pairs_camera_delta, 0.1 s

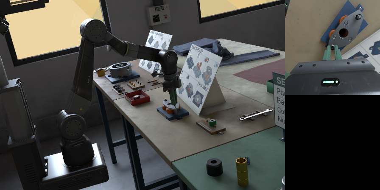R 156 34 1705, 17 93 33, 44 -37 82, 12. Base. Camera 697, -17 -93 -33

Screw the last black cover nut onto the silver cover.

position x=+1 y=+1 z=+1 rotation rx=+0.0 ry=+0.1 rz=+0.0 grip=-12 | base forward=+0 left=+0 turn_left=+0.0
